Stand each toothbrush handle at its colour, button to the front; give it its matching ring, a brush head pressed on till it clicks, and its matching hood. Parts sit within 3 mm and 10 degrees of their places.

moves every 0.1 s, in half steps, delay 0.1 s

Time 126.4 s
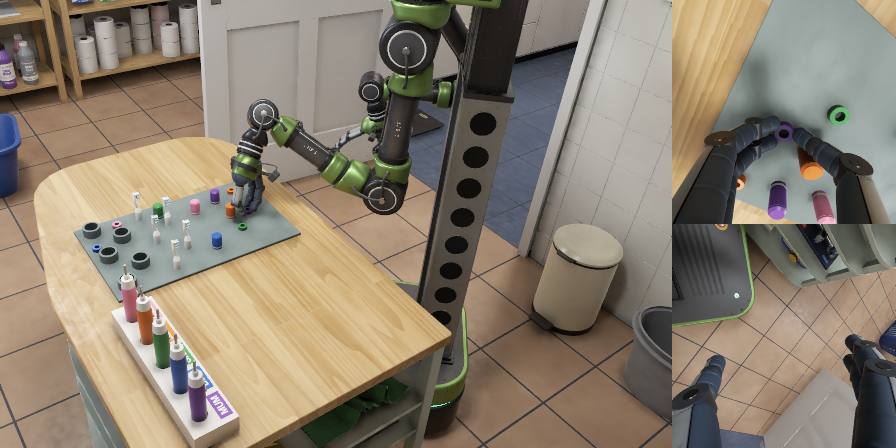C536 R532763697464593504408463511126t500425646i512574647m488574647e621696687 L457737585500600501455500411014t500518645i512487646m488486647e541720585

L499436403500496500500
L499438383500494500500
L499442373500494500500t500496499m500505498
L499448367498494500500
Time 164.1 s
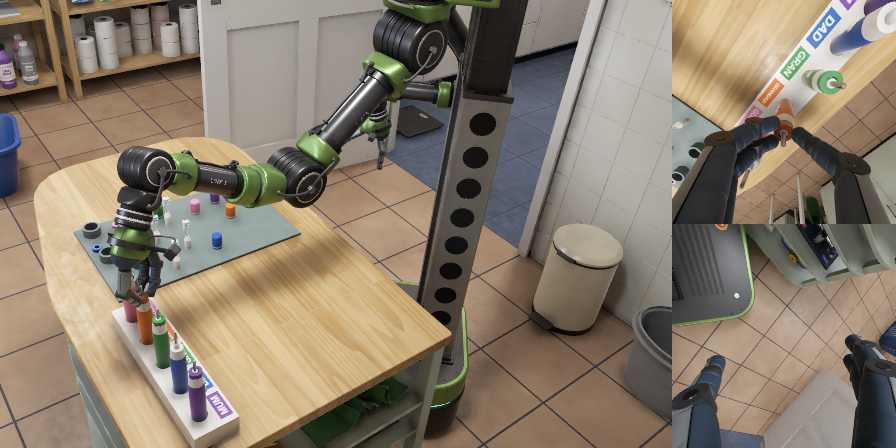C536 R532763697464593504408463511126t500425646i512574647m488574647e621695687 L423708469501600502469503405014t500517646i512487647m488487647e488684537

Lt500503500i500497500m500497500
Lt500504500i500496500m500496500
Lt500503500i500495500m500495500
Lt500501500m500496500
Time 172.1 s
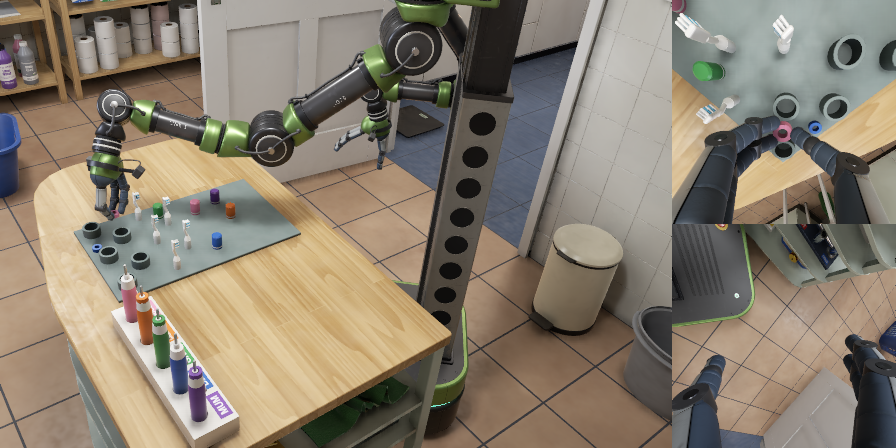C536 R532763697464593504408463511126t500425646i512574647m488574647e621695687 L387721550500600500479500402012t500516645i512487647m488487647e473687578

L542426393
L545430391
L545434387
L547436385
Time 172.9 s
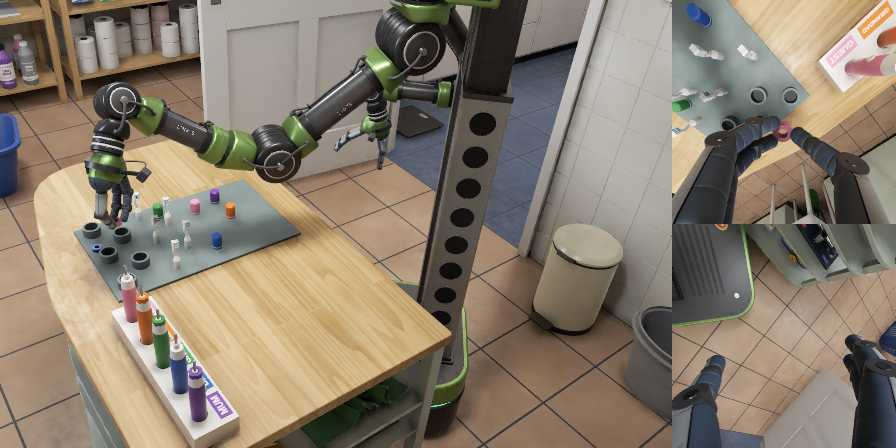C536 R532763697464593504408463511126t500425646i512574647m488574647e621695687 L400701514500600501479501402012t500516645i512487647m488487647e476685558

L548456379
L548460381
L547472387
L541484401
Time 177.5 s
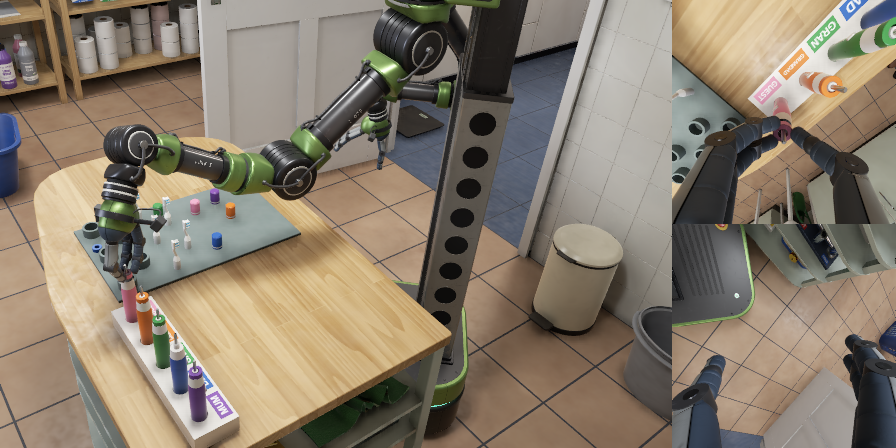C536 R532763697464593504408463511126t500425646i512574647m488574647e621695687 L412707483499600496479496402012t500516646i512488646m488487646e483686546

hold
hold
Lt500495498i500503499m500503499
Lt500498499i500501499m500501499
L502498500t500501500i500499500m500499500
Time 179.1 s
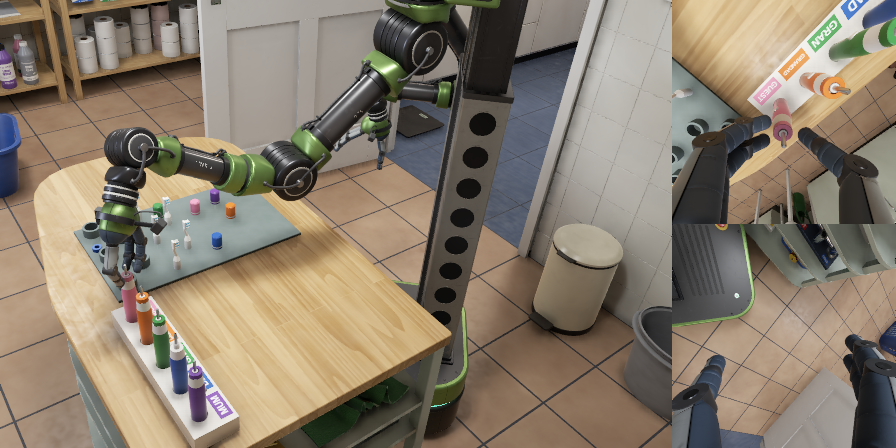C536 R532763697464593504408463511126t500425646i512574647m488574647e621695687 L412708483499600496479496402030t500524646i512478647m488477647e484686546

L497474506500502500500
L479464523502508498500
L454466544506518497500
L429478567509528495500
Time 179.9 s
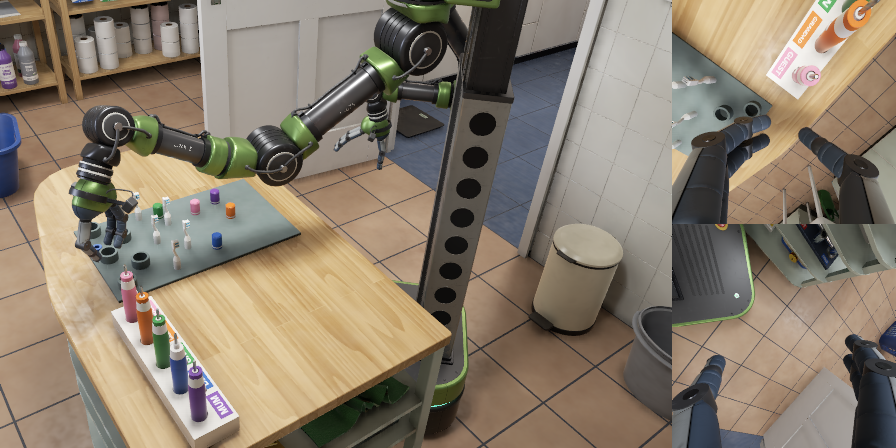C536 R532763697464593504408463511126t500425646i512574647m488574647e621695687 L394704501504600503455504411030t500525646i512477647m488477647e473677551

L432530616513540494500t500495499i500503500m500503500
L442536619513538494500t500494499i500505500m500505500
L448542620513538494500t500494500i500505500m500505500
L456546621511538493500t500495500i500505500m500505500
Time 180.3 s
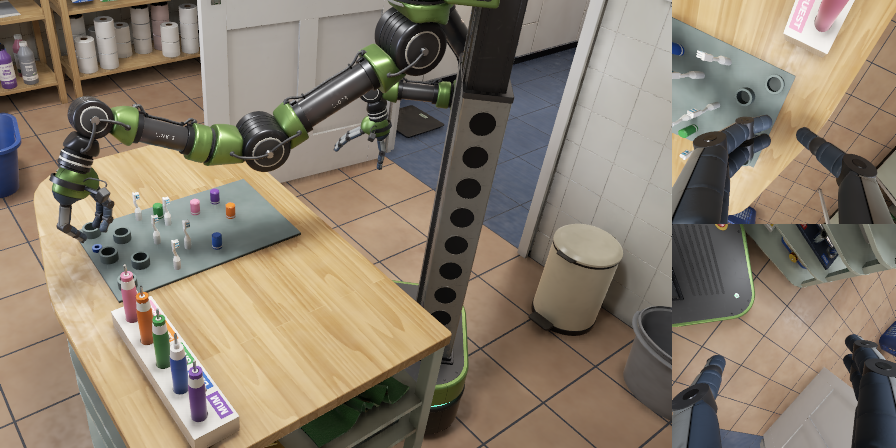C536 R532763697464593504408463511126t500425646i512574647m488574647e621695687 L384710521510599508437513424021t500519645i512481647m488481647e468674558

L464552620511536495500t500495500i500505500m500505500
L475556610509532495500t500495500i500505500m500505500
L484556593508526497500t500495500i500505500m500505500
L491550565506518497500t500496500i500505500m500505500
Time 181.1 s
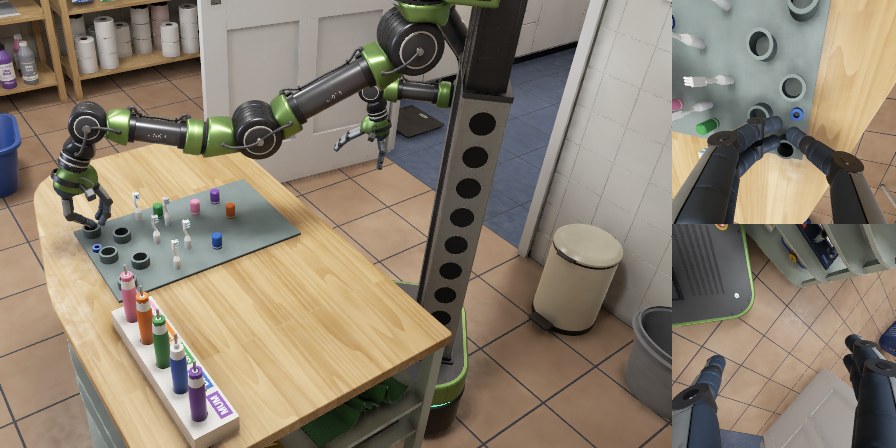C536 R532763697464593504408463511126t500425646i512574647m488574647e621695687 L377725545517598512421521443004t500511645i512490646m488489646e466675567

Lt500499500i500501500m500501500
Lt500502501i500499501
hold
hold
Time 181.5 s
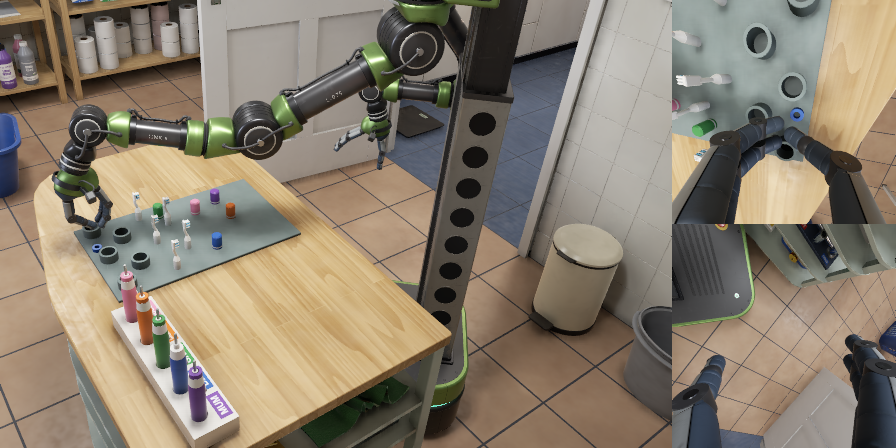C536 R532763697464593504408463511126t500425646i512574647m488574647e621695687 L377726545517598512421521443003t500510645i512491647m488491646e466675567

hold
hold
hold
L504498501
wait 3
L502508500
L502522500
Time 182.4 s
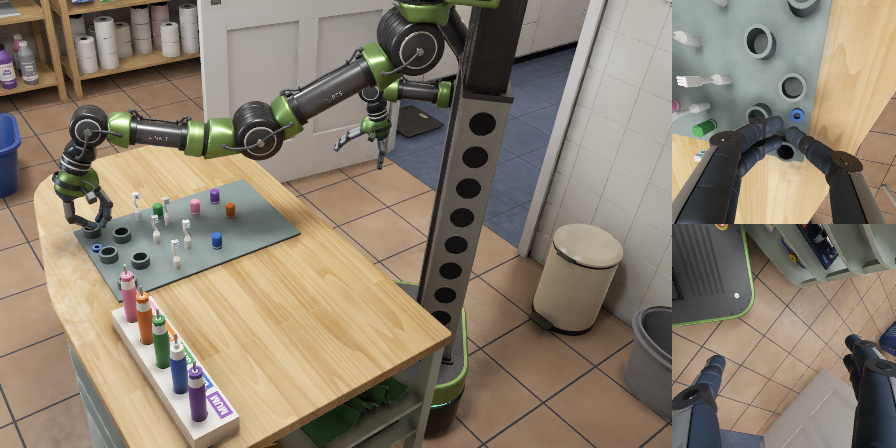C536 R532763697464593504408463511126t500425646i512574647m488574647e621695687 L377727545517598512421521443003t500510645i512491647m488491646e466675567

L502538500
L504550501
L502550500
L502546500
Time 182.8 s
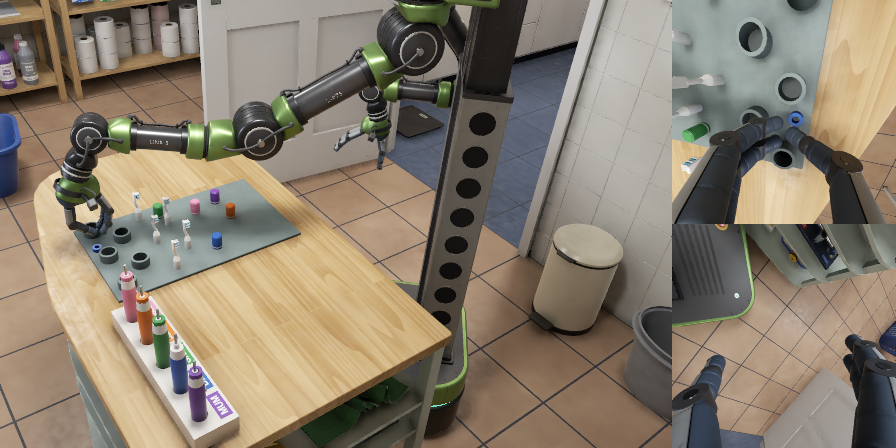C536 R532763697464593504408463511126t500425646i512574647m488574647e621695687 L378733545517598512421521443003t500510645i512491647m488491646e466676567

L502534500
L502522502
L502512502
L502506500
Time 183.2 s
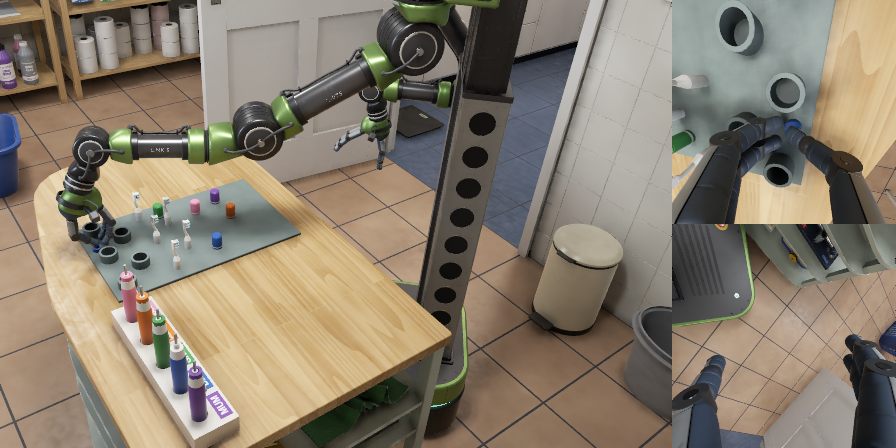C536 R532763697464593504408463511126t500425646i512574647m488574647e621695687 L377739545517598512421521443002t500510645i512491647m488491646e466675567

L498504498
L495502495
L491502495
L493500495t500504502
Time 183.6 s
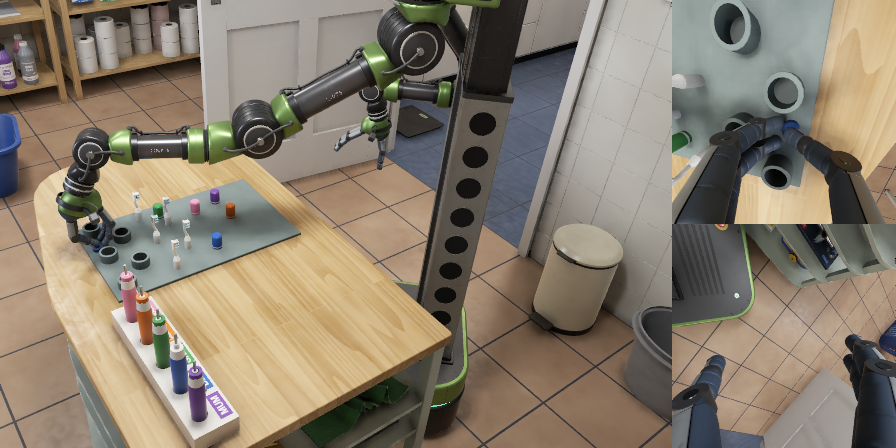C536 R532763697464593504408463511126t500425646i512574647m488574647e621695687 L377739544517598512421521443000t500508644i512491647m488491646e465673567

L496492497
L500484498
L500482498497498504500t500504502
L500482498495494507500t500505501i500496500m500495501
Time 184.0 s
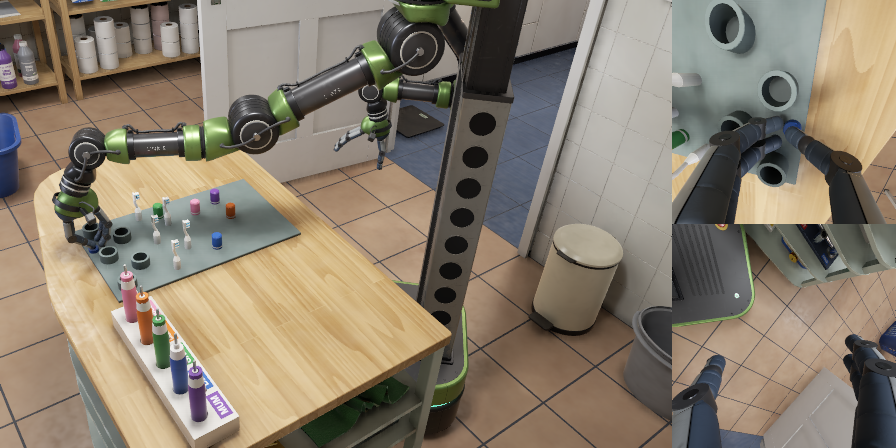C536 R532763697464593504408463511126t500425646i512574647m488574647e621695687 L375738543517598512421520443004t500512646i512491647m488491646e464672566

L500486500490490511500t500512500i500487500m500487501
L500486500488486515500t500511499i500487500m500487500
L498484498486484516500
L496482497486482516500
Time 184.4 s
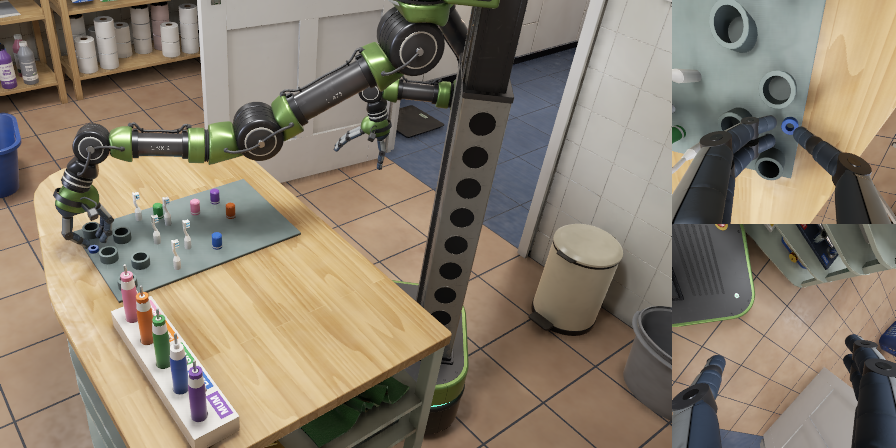C536 R532763697464593504408463511126t500425646i512574647m488574647e621695687 L375736543509599507424511436027t500523646i512479647m488479646e468679569

L496480497488484515500
L498480498490488511500
L500482500493494507500
L500484500
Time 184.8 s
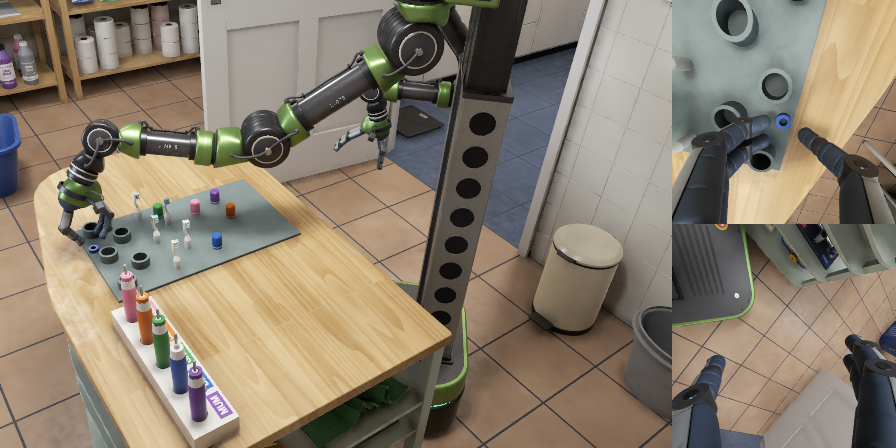C536 R532763697464593504408463511126t500425646i512574647m488574647e621695687 L374733542502600501428502430030t500524646i512477647m488477646e471683571

L502490500498498502500
hold
L502498500
hold
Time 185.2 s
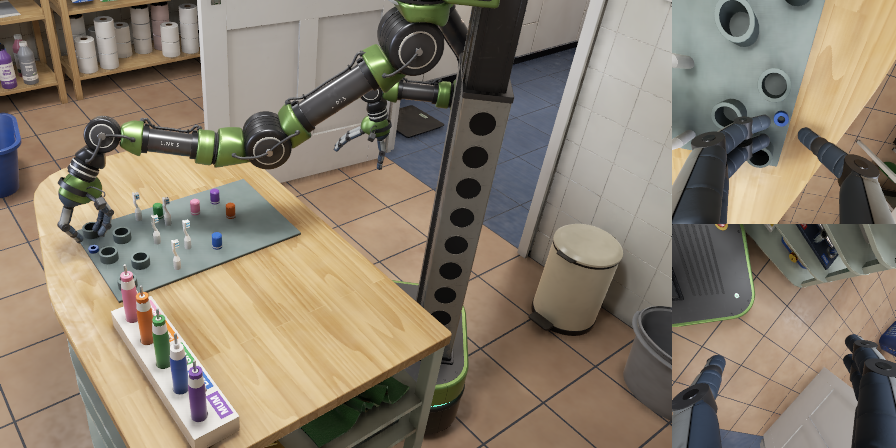C536 R532763697464593504408463511126t500425646i512574647m488574647e621695687 L374732542500600500429500429030t500524646i512477647m488477646e471683571

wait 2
L502506502500504500500t500498500i500502500m500501500
L501516504500508500500t500494498i500505498m500504499
L503534504500510500500t500498500i500502500m500501500
L504546503m500501500
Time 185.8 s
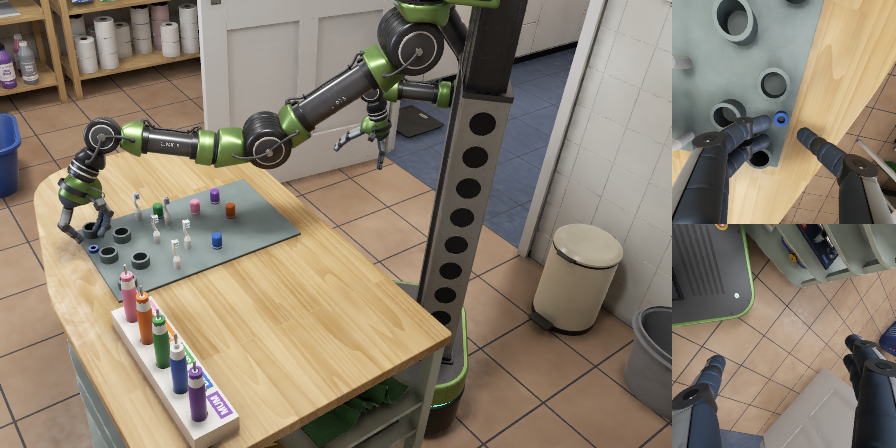C536 R532763697464593504408463511126t500425646i512574647m488574647e621695687 L374734543501600500427500432024t500520645i512480646m488479646e471683571

L502548502t500502501
L502538500
L502522500500502502500
L502512500
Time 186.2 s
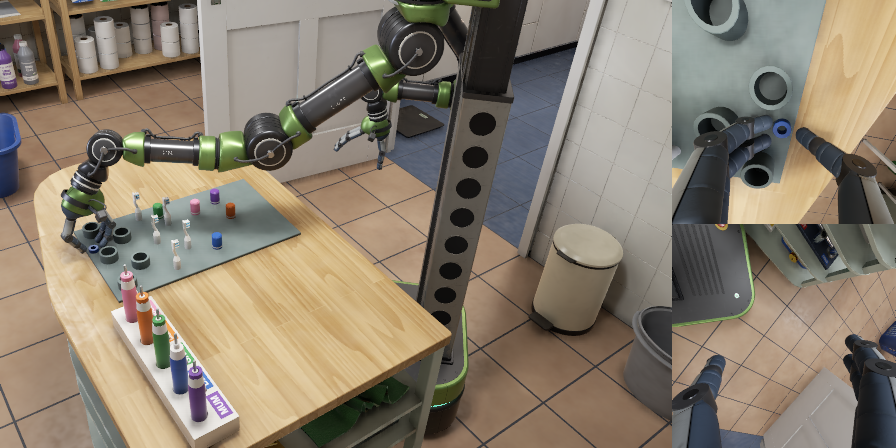C536 R532763697464593504408463511126t500425646i512574647m488574647e621695687 L374742543501600500426500433026t500522646i512479647m488479646e472684571

hold
L502504500500500500500
hold
Lt500496500i500504500m500503500
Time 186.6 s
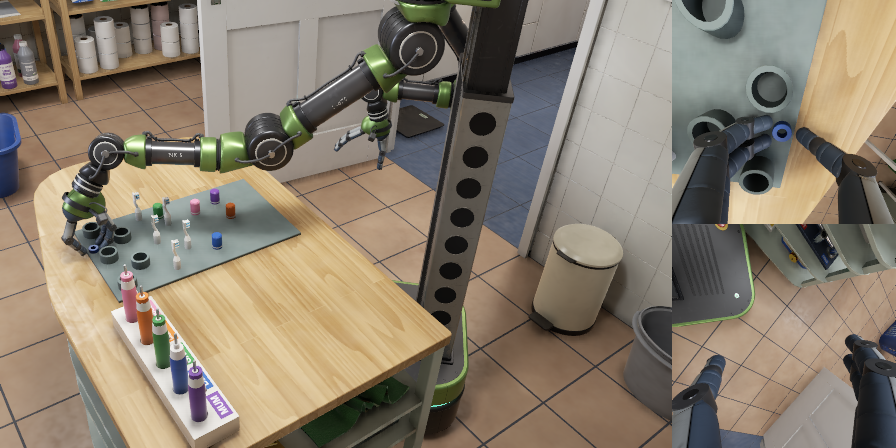C536 R532763697464593504408463511126t500425646i512574647m488574647e621695687 L374742543500600500425500433026t500522646i512479646m488479646e471684571

Lt500495500m500504500
Lt500495500
Lt500495500i500505500m500504500
Lt500495500m500504500
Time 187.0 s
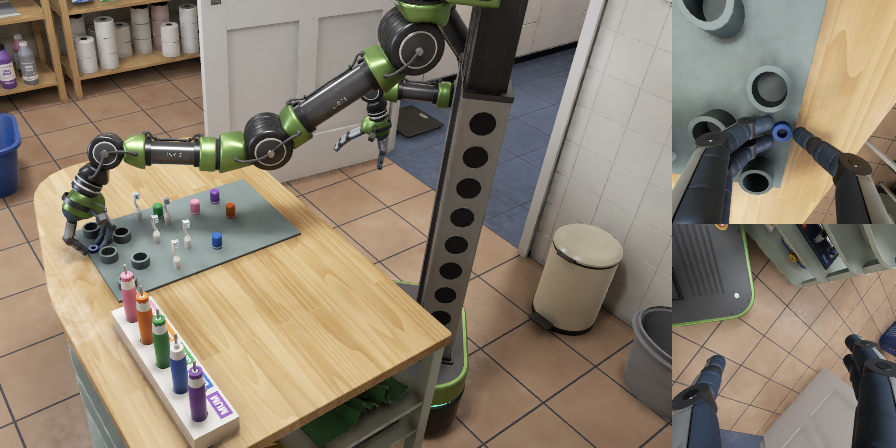C536 R532763697464593504408463511126t500425646i512574647m488574647e621695687 L374742543501600500425500433017t500516646i512482646m488483646e471684571

Lt500495500i500504500m500504500
Lt500499500i500500501m500504500
Lt500497498i500502499m500501499
Lt500494497i500505498m500504498
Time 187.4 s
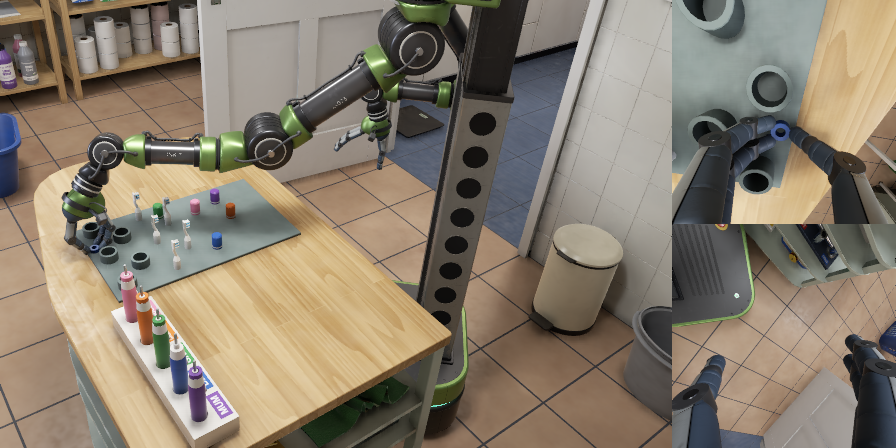C536 R532763697464593504408463511126t500425646i512574647m488574647e621695687 L374742543500600500425500433014t500515646i512483647m488485647e471684571

hold
L502502500m500504499
hold
hold
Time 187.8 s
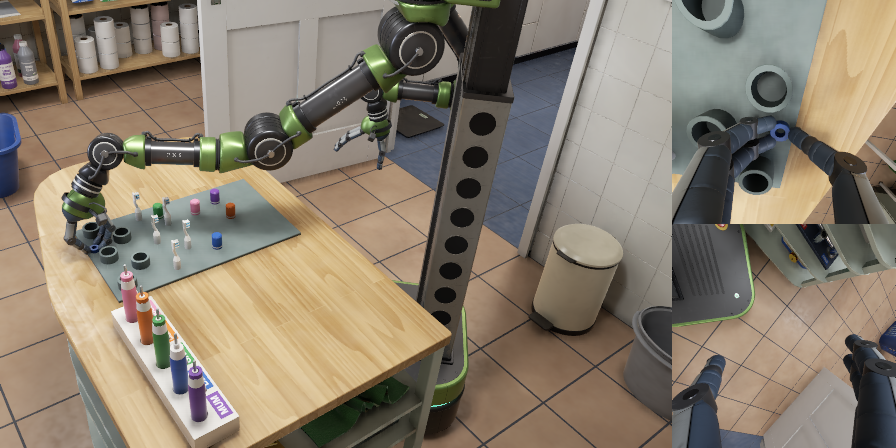C536 R532763697464593504408463511126t500425646i512574647m488574647e621695687 L374742543500600500425500433012t500513645i512483646m488485646e471684571

L502486500
L504468499
L516436488500498500500
L532414474500494500500
L552404454502490500500
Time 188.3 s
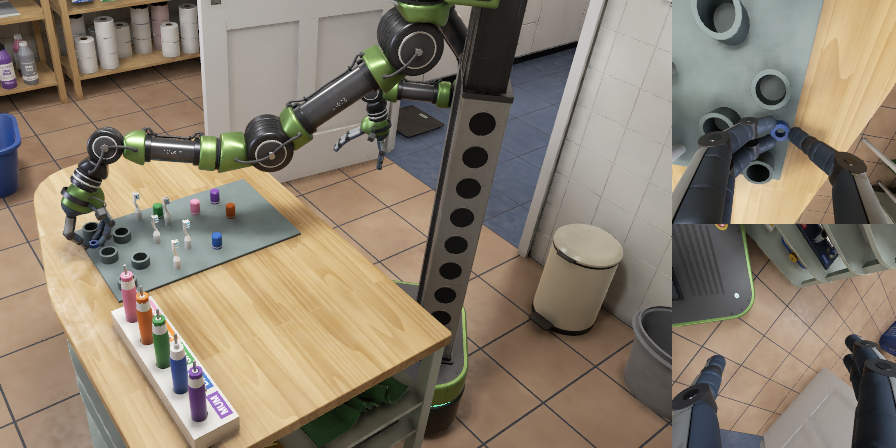C536 R532763697464593504408463511126t500425646i512574647m488574647e621695687 L376732540500600500427500432012t500513645i512483646m488485646e473685570

L566406440502488500500
L578414426500486500500
L583424418500486498500
L584432412500484498500
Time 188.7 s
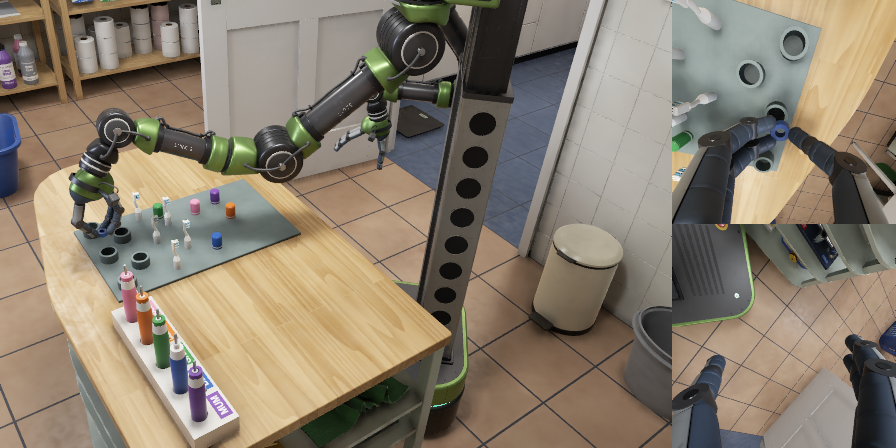C536 R532763697464593504408463511126t500425646i512574647m488574647e621695687 L387719530500600500431500427012t500513645i512483646m488485646e478690565

L585438410502484498500
L585442406500482498500
L584448402500482498500
L584452400500482498500
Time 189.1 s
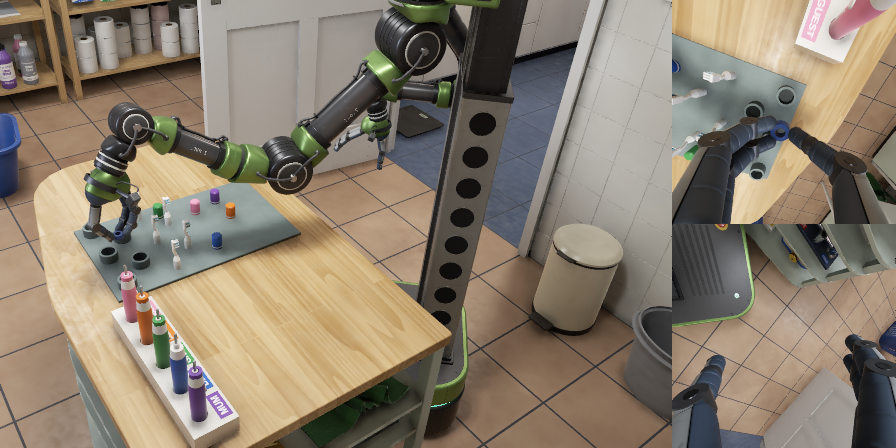C536 R532763697464593504408463511126t500425646i512574647m488574647e621695687 L403709512500600501440501420012t500513645i512483646m488485646e483692558

L580454398500484498500
L578456395500484498500
L577458393500482500500
L577462391500482500500
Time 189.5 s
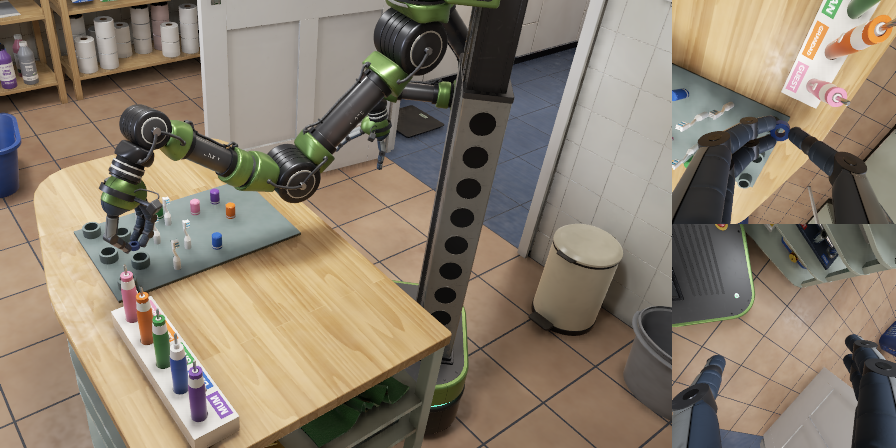C536 R532763697464593504408463511126t500425646i512574647m488574647e621695687 L414703496501600502447502415012t500513645i512483646m488485646e486691549

L575464389500482500500
L572466386500482498500
L570470384500482498500
L566472382500482498500
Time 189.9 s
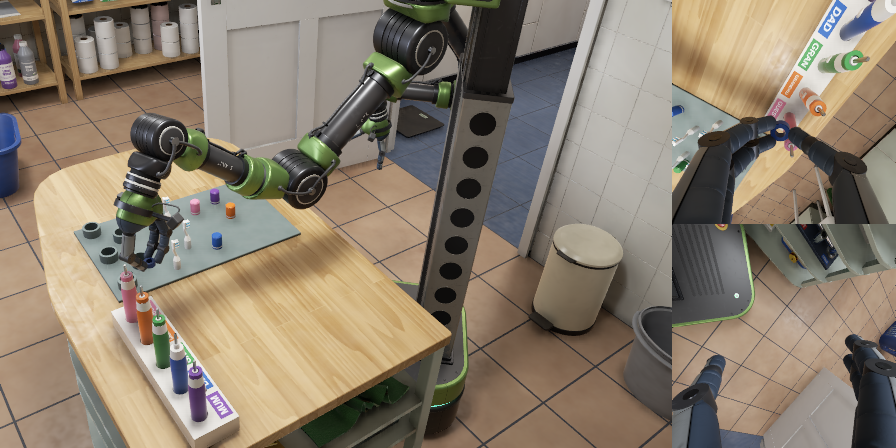C536 R532763697464593504408463511126t500425646i512574647m488574647e621695687 L426697477501600503457503410012t500513645i512483646m488485646e489687538

L566476382500482500500
L562478379500482500500
L560484379500482500500
L553492386500484500500
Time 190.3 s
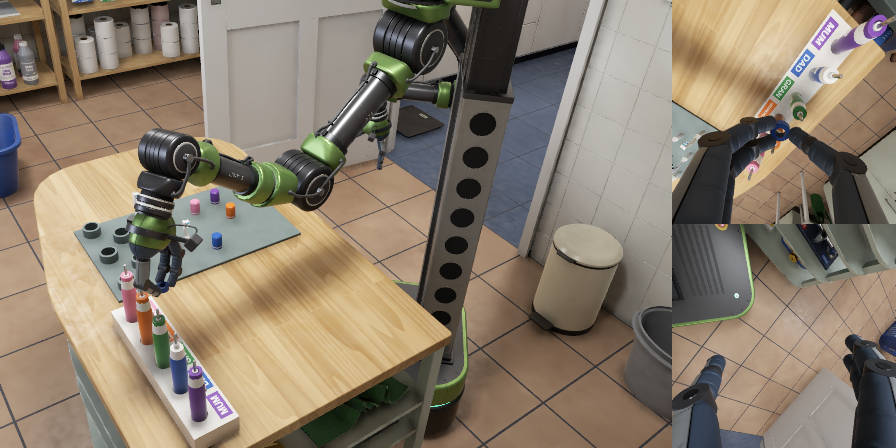C536 R532763697464593504408463511126t500425646i512574647m488574647e621695687 L437694456501600503466504406012t500513645i512483646m488485646e492679527

L545502401498486500500
L532514428498488500500
L522520453
L511520477
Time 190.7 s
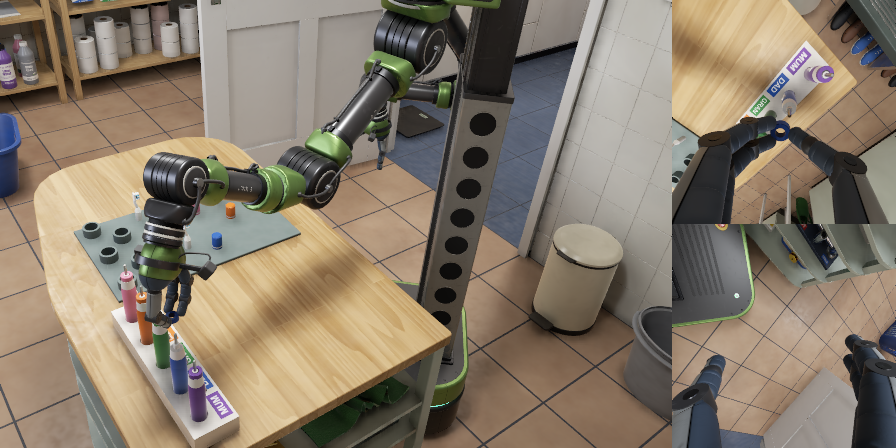C536 R532763697464593504408463511126t500425646i512574647m488574647e621695687 L443696442501600504473504404012t500513645i512483646m488485646e495673520

L505514493
L502506500
L502502502
hold
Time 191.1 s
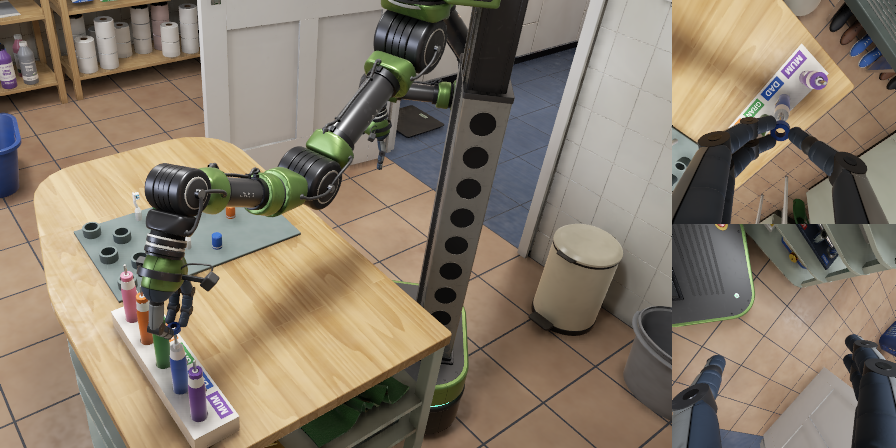C536 R532763697464593504408463511126t500425646i512574647m488574647e621695687 L443698440501600503474503404012t500513645i512483646m488485646e495673520

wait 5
L501496504
hold
Lt500496499m500505498
L502498502
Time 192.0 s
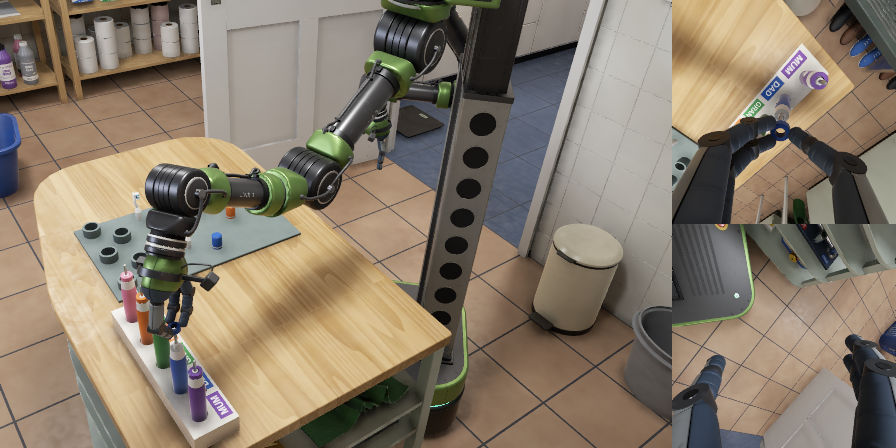C536 R532763697464593504408463511126t500425646i512574647m488574647e621695687 L443698441501600503474503404012t500513645i512483646m488485646e495674520

hold
hold
hold
hold
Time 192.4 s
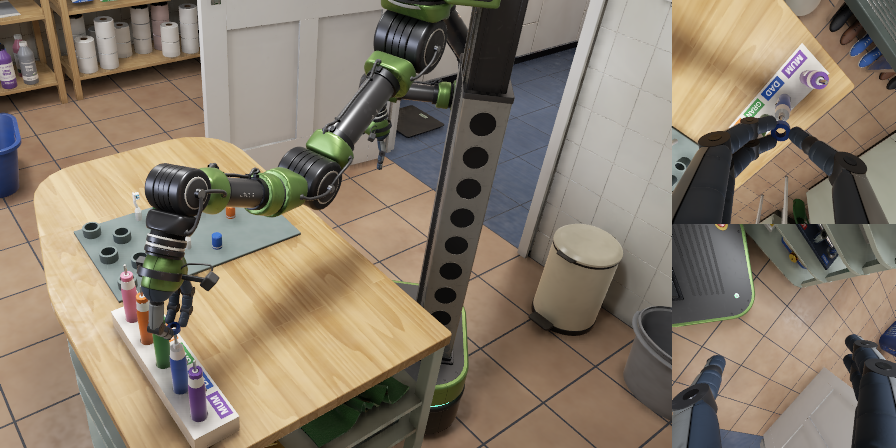C536 R532763697464593504408463511126t500425646i512574647m488574647e621695687 L443698441501600503474503404012t500514645i512484646m488485646e495674520

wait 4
L504498503496500499500
L503502504494500499500
L503506504
L502508502
L502512502
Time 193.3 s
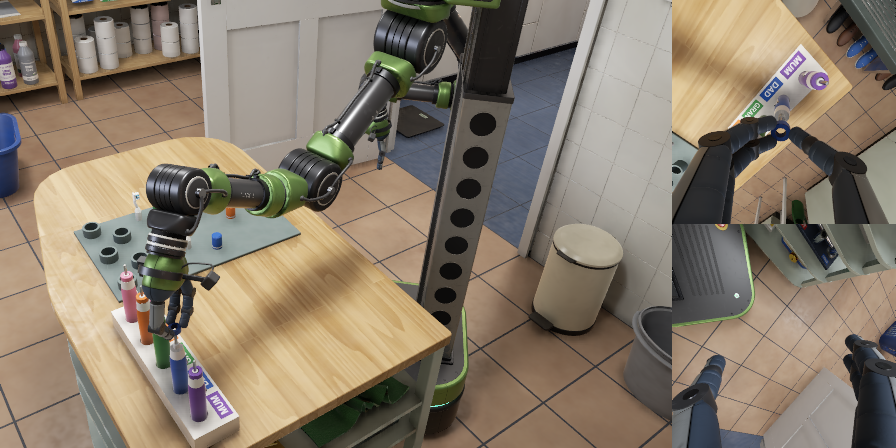C536 R532763697464593504408463511126t500425646i512574647m488574647e621695687 L443699441502600501474501404012t500514645i512484646m488485646e496675521

L502514502
L504514503m500503499
L502512502
L502510500
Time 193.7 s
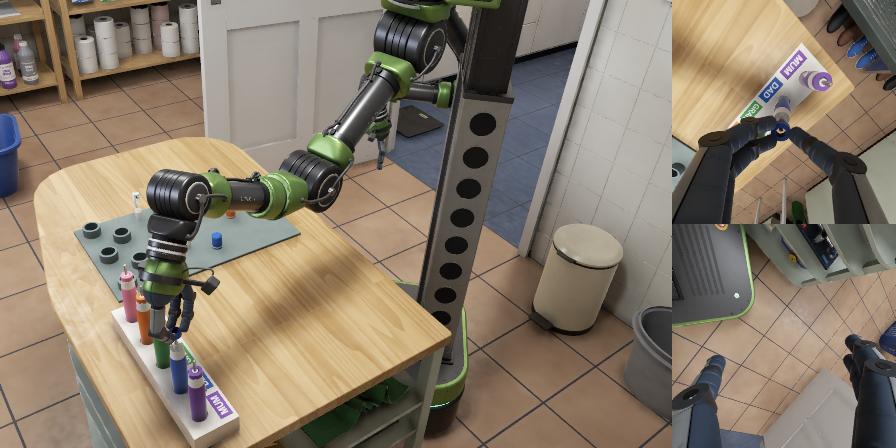C536 R532763697464593504408463511126t500425646i512574647m488574647e621695687 L443702441502600501474501404012t500514645i512484646m488485646e496677522

L502510500
L502512502
L504512503
L502512502
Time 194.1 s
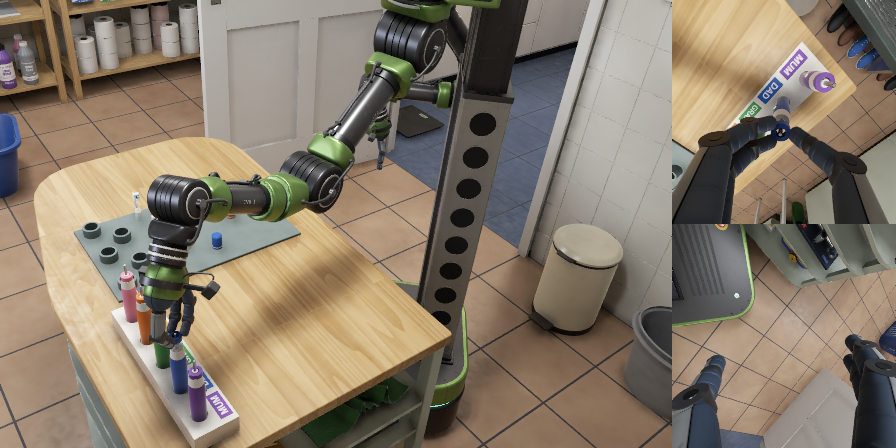C536 R532763697464593504408463511126t500425646i512574647m488574647e621695687 L443704441502600501474501404012t500514645i512484646m488485646e496677522

L502512502
L502512502
L502512502
L502512502
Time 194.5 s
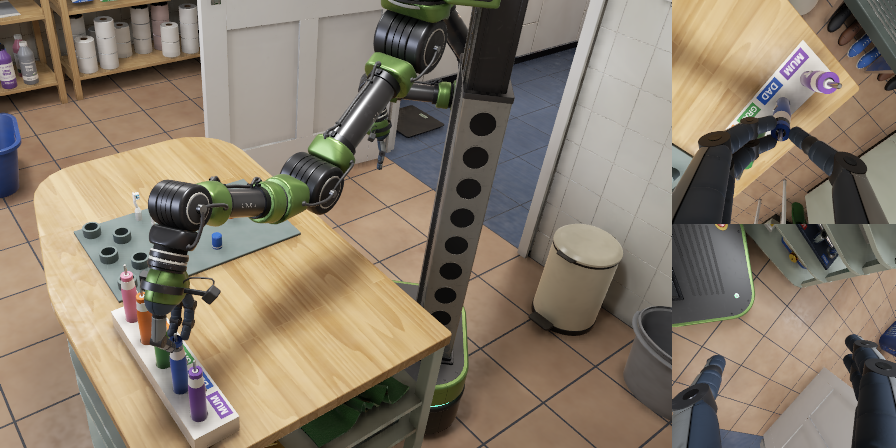C536 R532763697464593504408463511126t500425646i512574647m488574647e621695687 L443707441502600501474501404012t500514645i512484646m488485646e497678523

L502510502
hold
hold
hold
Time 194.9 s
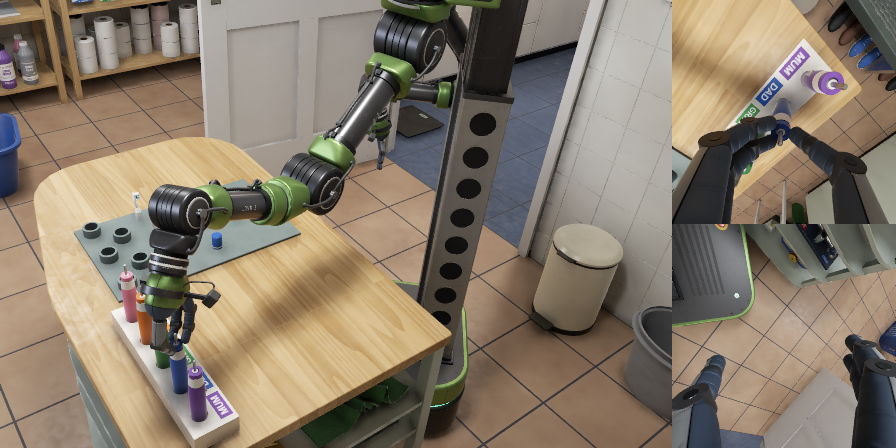C536 R532763697464593504408463511126t500425646i512574647m488574647e621695687 L443708441502600501474501404012t500514645i512484646m488485646e497679523

Li500503499
Lt500499500i500501500m500501500
Lt500501500i500499500m500499500
Lt500502500i500498500m500498500
Lt500503500i500497500m500497500
Lt500504500i500496500m500496500
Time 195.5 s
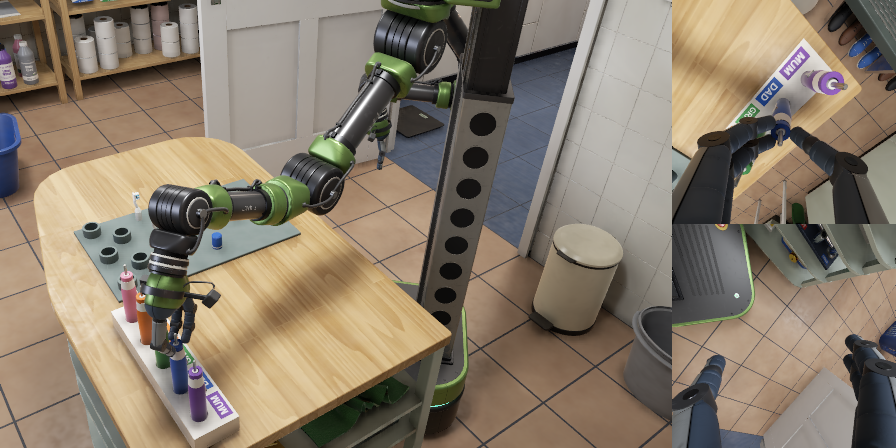C536 R532763697464593504408463511126t500425646i512574647m488574647e621695687 L443708441502600501474501404017t500516646i512482646m488483646e497679523

Lt500506500
Li500499500
Lt500504500i500499501m500497501
Lt500503500i500498501m500497501
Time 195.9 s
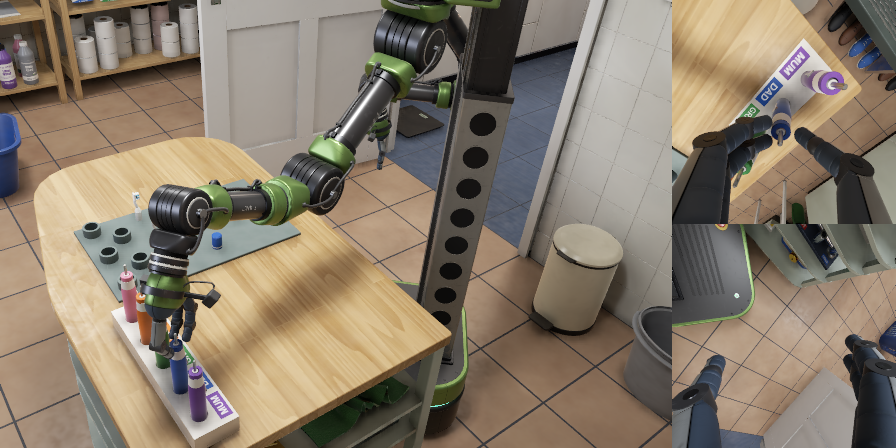C536 R532763697464593504408463511126t500425646i512574647m488574647e621695687 L443708441502600501474501404026t500522646i512479646m488480646e497679523

Li500498500
hold
L504496501t500501500m500498500
L504484503
L501468504m500499500
L499444526
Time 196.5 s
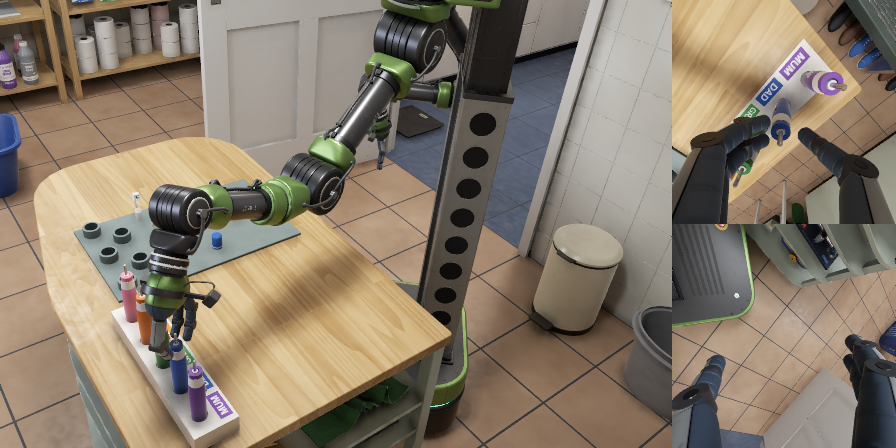C536 R532763697464593504408463511126t500425646i512574647m488574647e621695687 L443706441502600501474501404031t500524646i512477646m488476647e497678523

L493426552500502500500
L488428587500504500500
L485442615502506500500
L480466635504508499500
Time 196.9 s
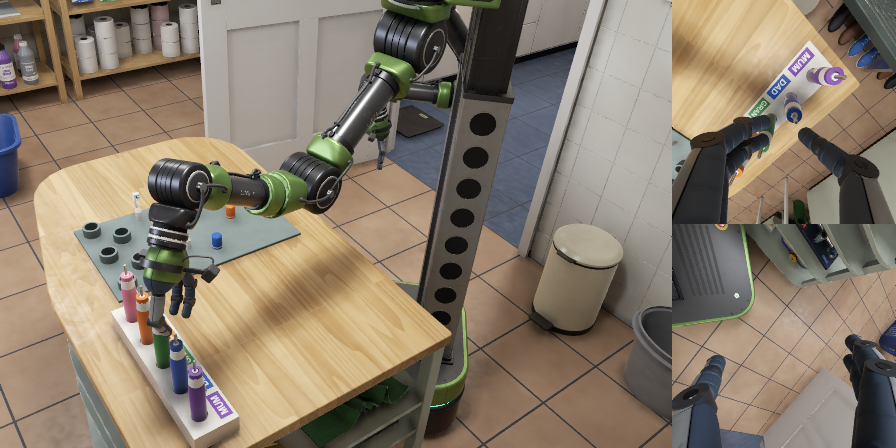C536 R532763697464593504408463511126t500425646i512574647m488574647e621695687 L441695452501600500472501404031t500524646i512477646m488476647e495681527

L479482641504508499500
L479498642504508499500
L481506643504508501500
L481512645504508499500
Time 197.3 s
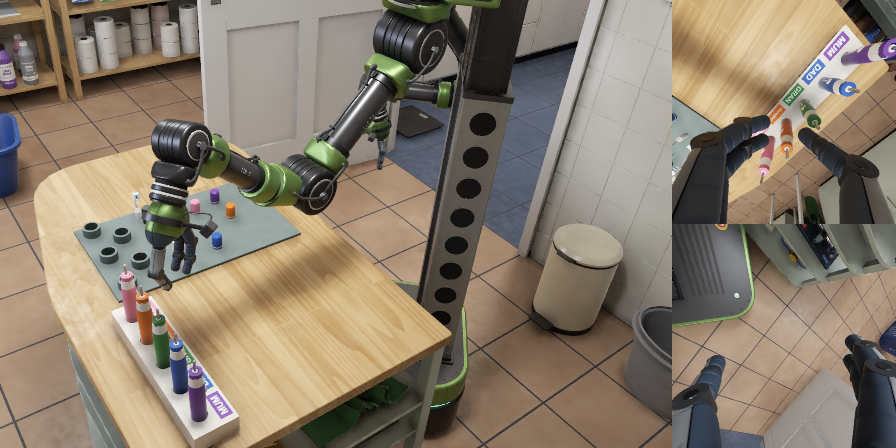C536 R532763697464593504408463511126t500425646i512574647m488574647e621695687 L438694476502600502467502405031t500524646i512477646m488476647e493690538

L481518645504508499500
L479522642504508499500
L479526641504508501500
L480530639502508500500
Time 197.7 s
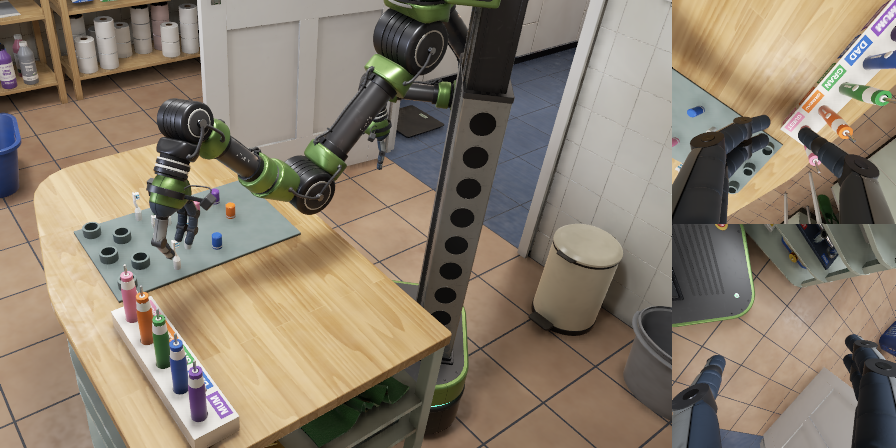C536 R532763697464593504408463511126t500425646i512574647m488574647e621695687 L434697497502600503464504407031t500524646i512477646m488476647e494697551

L482534639504508499500
L482536639
L482540637504506499500
L482544635502508500500
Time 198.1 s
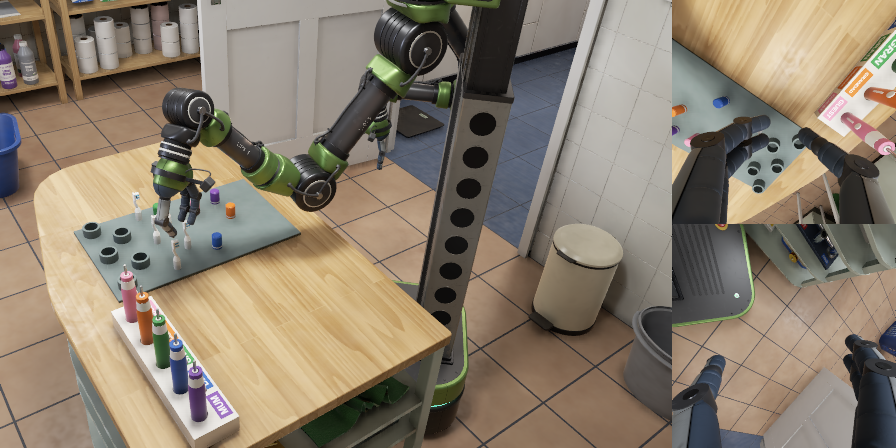C536 R532763697464593504408463511126t500425646i512574647m488574647e621695687 L430704523503600504460505409031t500524646i512477646m488476647e496703563

L483550631502508500500
L484552619502508500500
L486554603504506501500
L490550575
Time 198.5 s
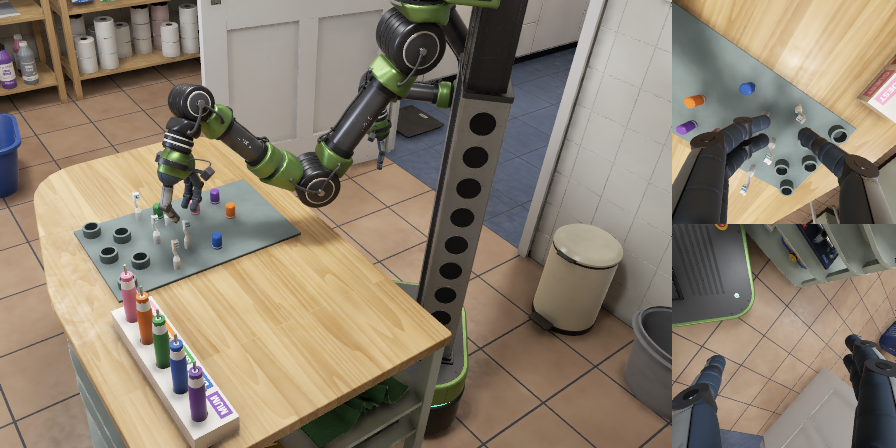C536 R532763697464593504408463511126t500425646i512574647m488574647e621695687 L427712543503600505455506411031t500524646i512477646m488476647e500708573

L493544550502502500500
L499530526
L501520510
hold
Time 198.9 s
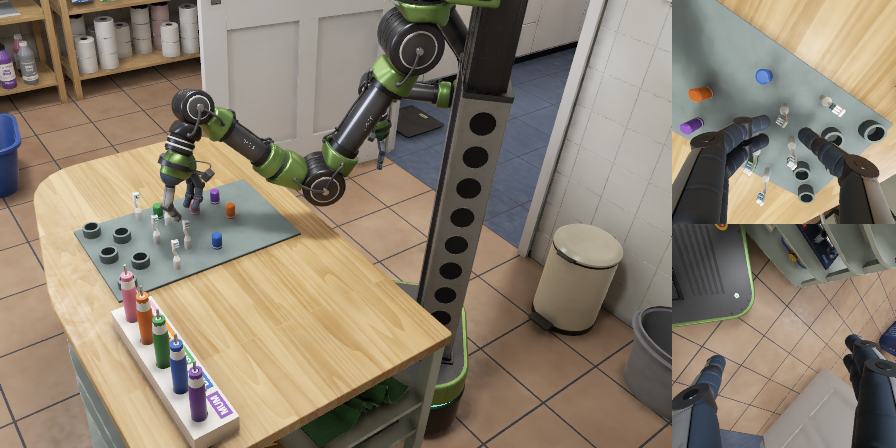C536 R532763697464593504408463511126t500425646i512574647m488574647e621695687 L426718550503600506455507411031t500524646i512477646m488476647e503710576

hold
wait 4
L502498498
hold
hold
